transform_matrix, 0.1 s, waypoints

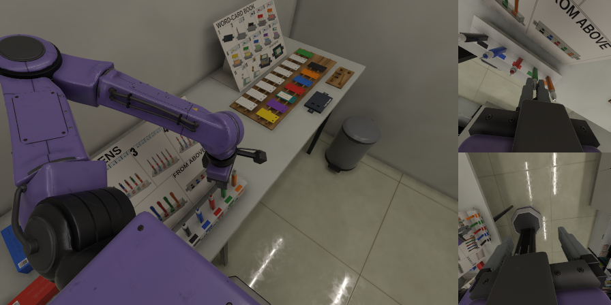R 380 -188 416, 0 0 -100, 0 -100 0, 94. L 335 228 131, 0 0 -100, 94 35 0, 11. Base. Head 36 54. Camera 109 43 670, 48 35 -81, 59 -81 0
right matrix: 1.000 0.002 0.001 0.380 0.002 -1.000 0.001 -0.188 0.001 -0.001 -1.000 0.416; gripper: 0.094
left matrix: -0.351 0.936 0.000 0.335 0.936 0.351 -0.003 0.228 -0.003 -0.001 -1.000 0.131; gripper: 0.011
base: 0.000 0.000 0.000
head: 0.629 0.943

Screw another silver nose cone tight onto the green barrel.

right matrix: 1.000 0.002 0.001 0.381 0.002 -1.000 0.001 -0.188 0.001 -0.001 -1.000 0.416
left matrix: -0.448 0.894 0.001 0.336 0.894 0.448 -0.003 0.228 -0.003 0.000 -1.000 0.131; gripper: 0.000
head: 0.626 0.941
